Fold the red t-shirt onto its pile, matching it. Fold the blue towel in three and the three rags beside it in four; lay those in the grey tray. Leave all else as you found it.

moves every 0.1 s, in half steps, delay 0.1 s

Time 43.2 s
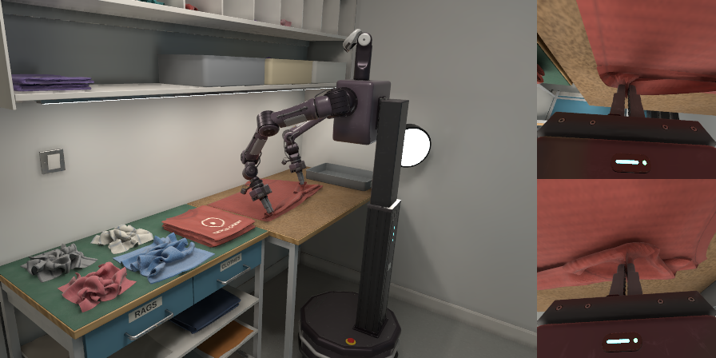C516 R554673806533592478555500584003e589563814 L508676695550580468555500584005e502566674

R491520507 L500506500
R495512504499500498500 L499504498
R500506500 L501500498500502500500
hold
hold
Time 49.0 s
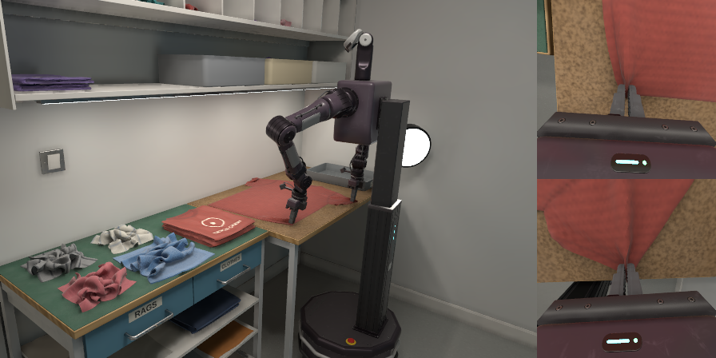C516 R620681762494600505555500584003e652567821 L532681679483598511555500584005e514563616

R496492501499500498500 L502500499499500498500
R490484507499500496500 L502498499
R483476513496500495500 L500498500497500497500
R477470515493500491500 L499498498496500495500
R472466518493500490500 L498496501496500495500
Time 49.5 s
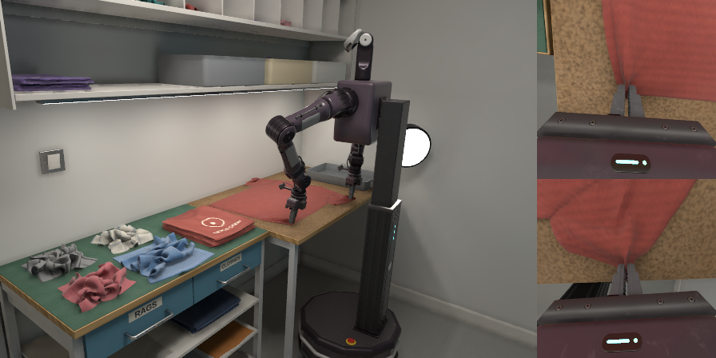C516 R617677764497600502555500584003e652564822 L532681679485598510555500584005e513563616

R469464521492500488500 L498496501496500495500
R467466524494500487500 L497494503496500493500
R464470527494500487500 L497492503493500490500
R460476528495500489500 L493490504490500486500
R458482528495500489500 L491488505489500482500
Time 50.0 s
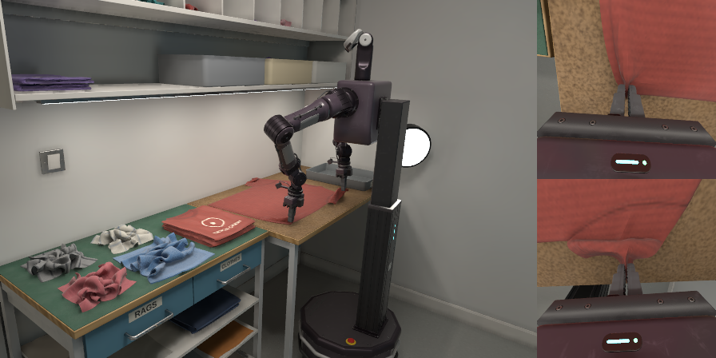C516 R607668771507600496555500583003e647563824 L531680680493600505555500584005e512563619

R458482528493498490500 L491486507488500480500
R458482528493498490500e460496507 L491486505486500481500
R458484527495500489500e457496508 L491484507487500483500
R456486527495500489500 L490486507489500482500
R456488529493500490500 L484488509488500480500
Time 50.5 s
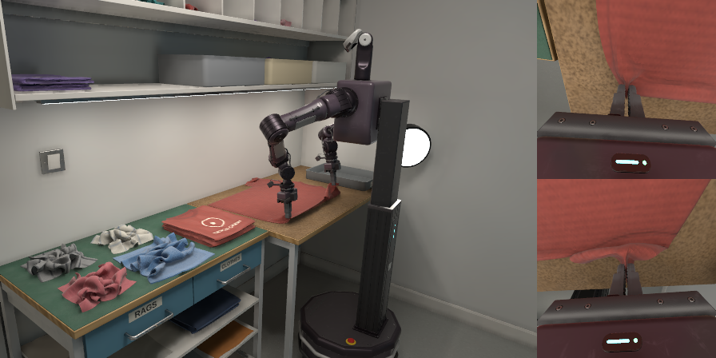C516 R595663779517598489555499584003e636562826 L528676682510599494555500584005e507563626

R454492530493500491500 L479488512486500481500
R454494530495500491500e446492501 L475488515486500481500
R454494530495500491500e436480501 L477490515486500479500
R454496530493500491500e434474500 L475490515488500480500
R456496527493500491500e432476496 L475490515489500482500e484498561
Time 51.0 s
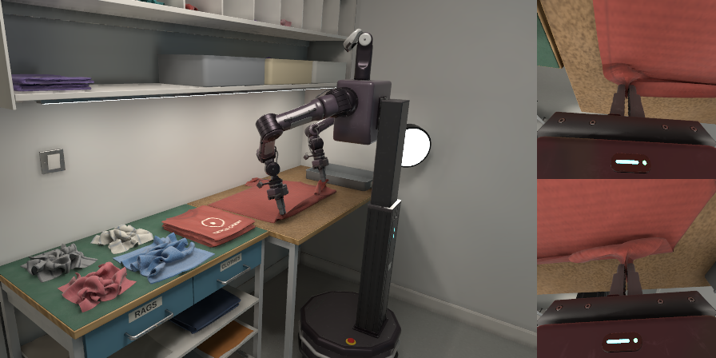C516 R582661788526595483555499584003e623561826 L521673686529594481555500584005e503564638

R454498530496500495500e435476491 L476492517489500484500e482490569
R454502530499500496500e437476489 L474496518490500486500e487490570
R454504530e440482486 L472500518492502488500e491492571
R453504532499500498500e445492482 L470500519493502490500e494494574
R453504532 L470498519493500490500e499496577
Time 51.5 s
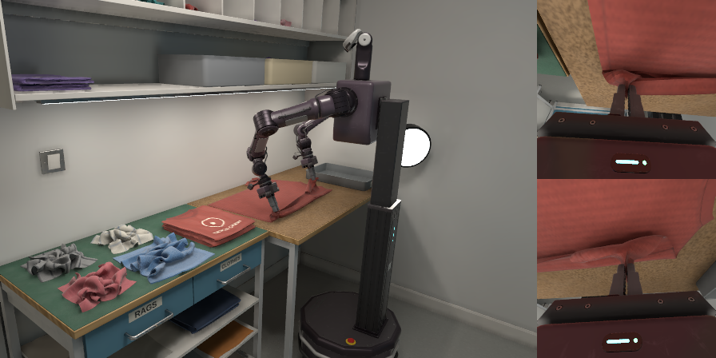C516 R568662797531593480555499583003e607554825 L513672691542587473555500583005e499562655

R454506530 L472500518493500490500e507506575
R456512527 L472502518496500493500
R458518527501498502500 L475506515497500497500
R461518525503498503500 L479506512
R469514521503500503500 L484506509
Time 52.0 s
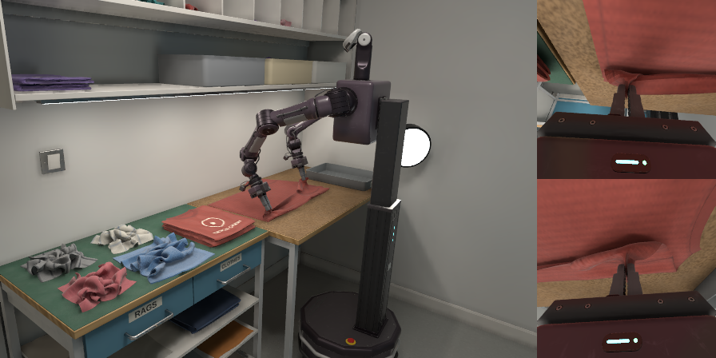C516 R555666805531593480555500584003e595556819 L505673697548582469555500584005e501564672

R479510514 L490504507500500500500
R486506508501500502500 L493500504
hold
R500500500502500501500 L502498499
hold
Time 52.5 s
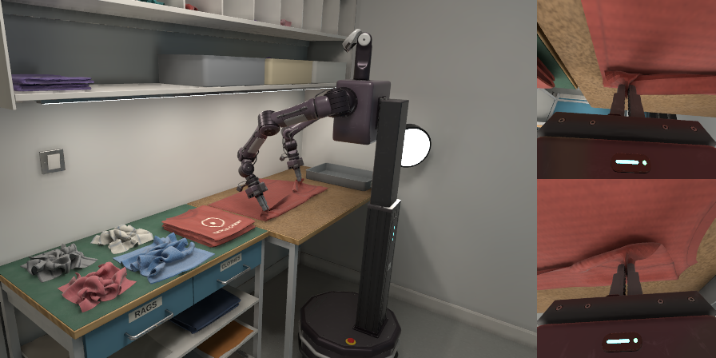C516 R550668809530594481555500584003e590558815 L502674698548582469555500584005e503565677

hold
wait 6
L503498497499500498500
hold
hold
hold
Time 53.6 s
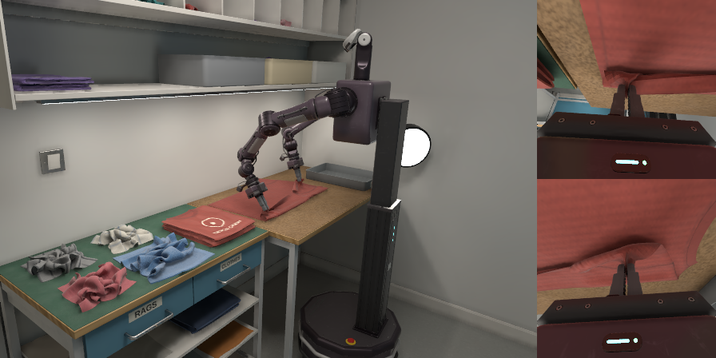C516 R550668809529594482555499584003e590558816 L502674699549582469555500584005e503566678

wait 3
R500502500 L501500498
R497508503 L499502498
R493512504 L498506501
R491516505 L496508501
R490522507500500500500 L497508503
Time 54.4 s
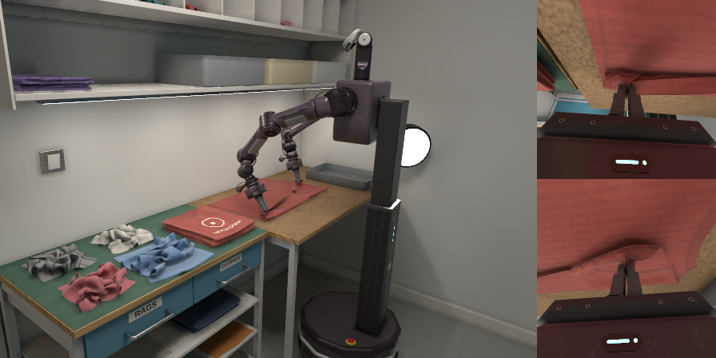C516 R549670810529594482555499584003e588559814 L501675699549582469555500584005e504567679

R490524507 L496508501
R490520507 L498508501
R491516505 L498506501
R495510504 L500502500
R499506502 L501500498
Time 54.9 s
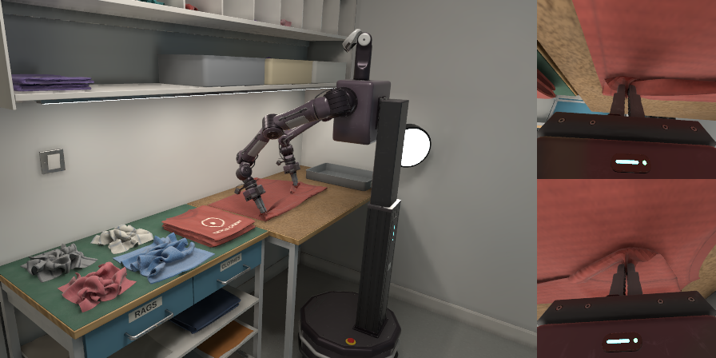C516 R545676812529594481555499584003e582565807 L500678700549582469555499584005e507570684

hold
L506498498
R503498497
hold
hold
hold
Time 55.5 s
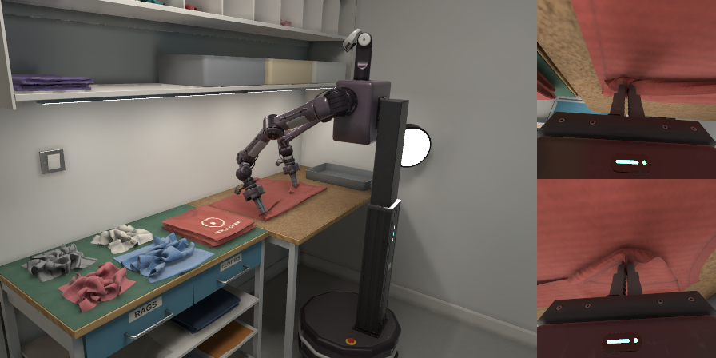C516 R545677812529594482555499584003e581566806 L499678700549582469555500584005e508571685

R505496496 L505496495
L507496494
hold
R504496499
hold
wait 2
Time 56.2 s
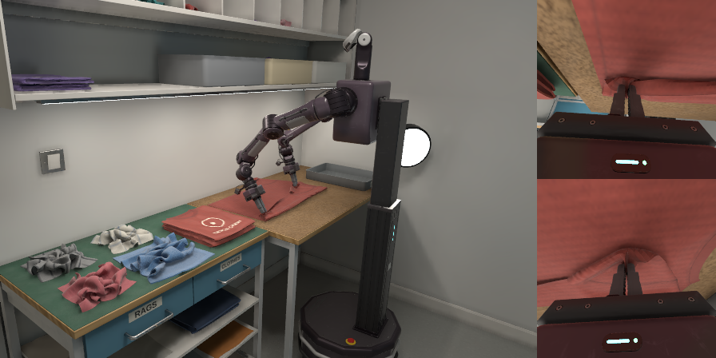C516 R545677812529594482555499584003e581566806 L500678700548582469555500584005e507570685

hold
R502496499500500500537 L503496497500500500535
R500496500 L502494499
hold
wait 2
L505498496
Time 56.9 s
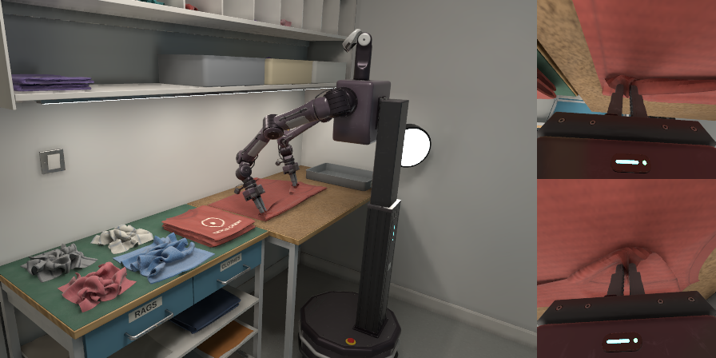C516 R544677813529594481555499584015e581566805 L499678700549582469555500584017e508570685

hold
R501496498 L505496496501500502500
R498492501501500504500 L499492498501500504500
R495488504504500507503 L492488502504500505503
R488482510508500512500 L488482508506500507500
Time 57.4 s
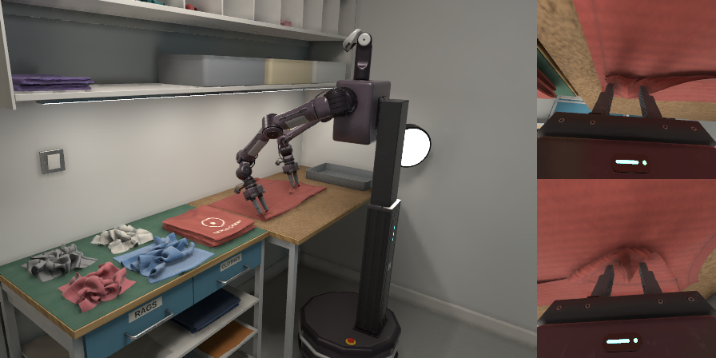C516 R544676813528594482555500584040e581565806 L499677700547582469555500584040e507569684

R482476511510500514505 L482476511507500510505
R480470512511500516500 L480474512508500514500
R484470511511500518500 L480472510509500516500
R488472508511500516500 L487472506511500518500
R495474504508500512500 L493474504514500519500
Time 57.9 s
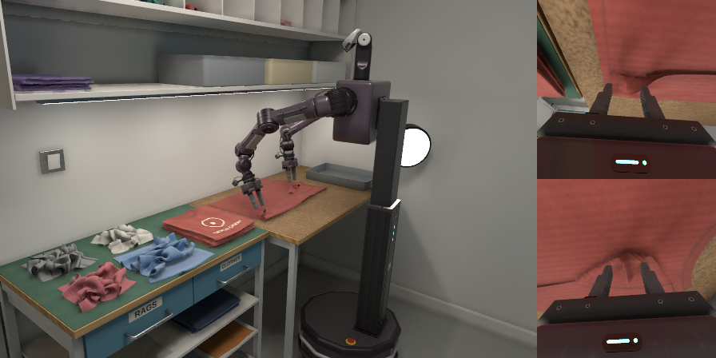C516 R539670816515598491555499584045e589559815 L493672704538589475555500583045e501562675

R496474501505500511500e519478515 L495474504514500521500
R498474501507500510500 L495474504514500519500
R498474501507500510500 L495474504514500519500e493474454
R498474501507500510500 L495472504512500520500e498472455
R497474503507500510500 L495472504512500520500e500478456
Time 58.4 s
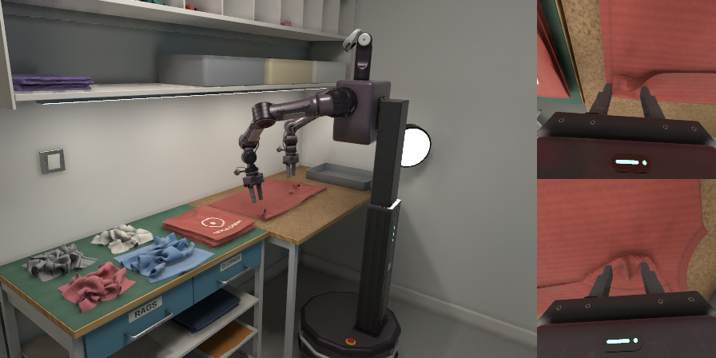C516 R537663817505600498555499583045e597553821 L491665705521597487555500583045e497554658

R498476501505500511500 L495474504514500519500e501482460
R498478501505500511500 L496476501511500518500
R498480501507500509500 L496478501509500516500
R500486500504500505500 L499486502507500510500
R500490500501500504500 L499490502506500507500
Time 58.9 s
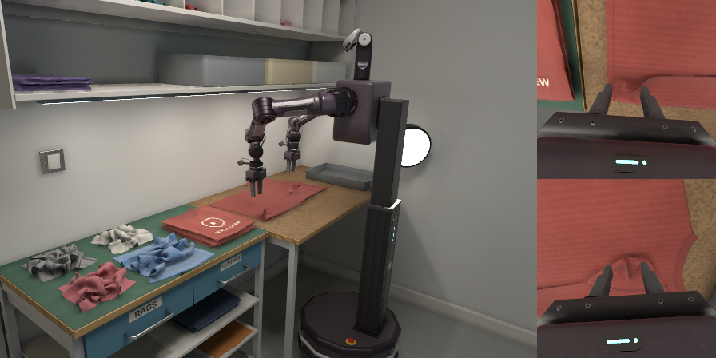C516 R536657818495600504555499583045e603549824 L489658706503600498555500583045e498548646

hold
hold
hold
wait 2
R502500499 L500500500
hold
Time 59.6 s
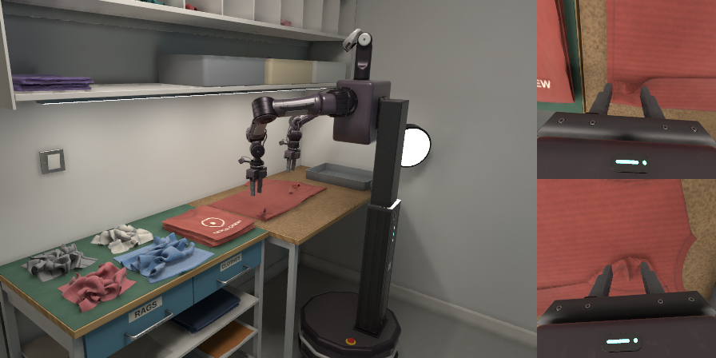C516 R536656818493600505555500583045e604549825 L489657707500600500555500583045e498548644

hold
hold
R509502493503500503496 L509502493501500504497
R518508489504500505489 L515506487504500507493
R529512484506500507500 L521512479507500510500
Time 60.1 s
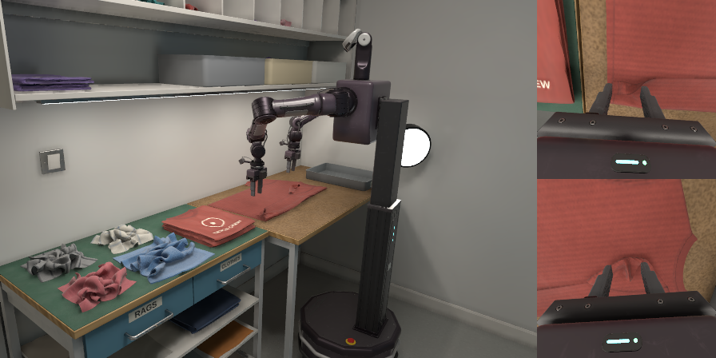C516 R537657817492600506555500584045e605549825 L490658706499600501555500583045e498548644

R533516478507500510480 L525514476508500514487
R539520475508500512500 L530516473511500518500
R542522473508500514484 L534518472512500520487
R544524473508500514500e538508508 L536520471511500518500
R542522473508500514492e533508505 L534518472511500518495e520508459
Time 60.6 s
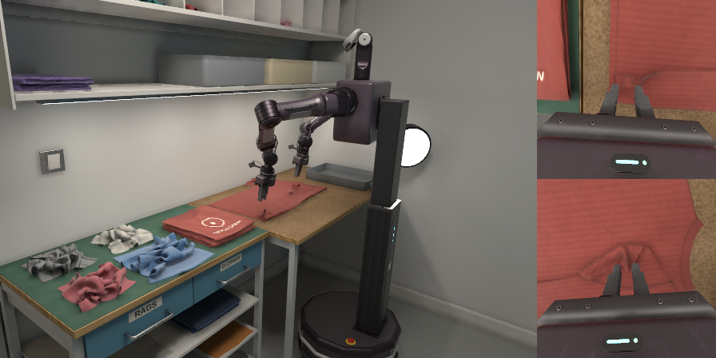C516 R546662811482597513555500583017e615552827 L497662700484598510555500583025e502550632

R540522474510500514500e532512503 L534518472512500520500e522510459
R539526475508500514500e527516501 L532520474511500518500e525516457
R526540482505500509500 L521536479507500510500e518526476
R510550493 L508550492
R502550499 L500550500
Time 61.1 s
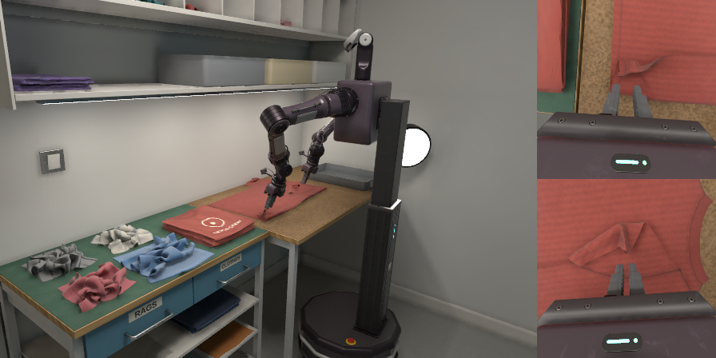C516 R555671805472594519555500583008e622555828 L504670693471594518555501584020e508555621

R500542500 L500542500
R502528499 L504530499e504524505
R505518496 L506518498e506520500
L503508497e504512501
R502500499 Le501504502
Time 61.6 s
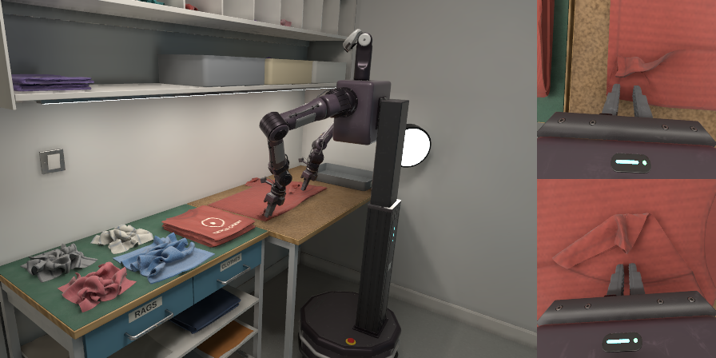C516 R555680805472594519555500583008e619561826 L504679693471594518555501584020e508561624

hold
hold
hold
hold
hold
R494498502 L499498502
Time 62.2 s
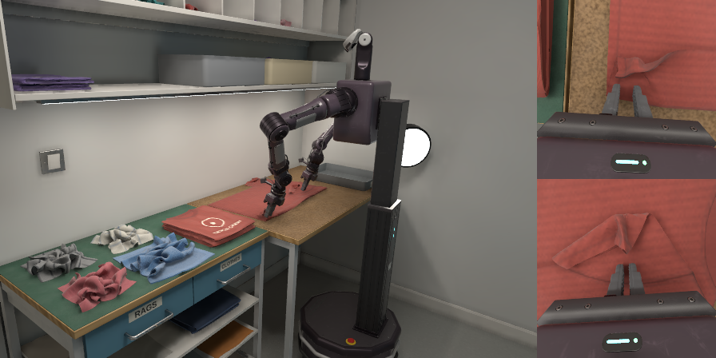C516 R555680805472594519555500583008e619561826 L504680693471594518555501583020e508562624

R485498506 L491500507
R477500513 L484500509
R471500516 L479500512
R466500518e471500494 L475500515
R462498519 L473500516
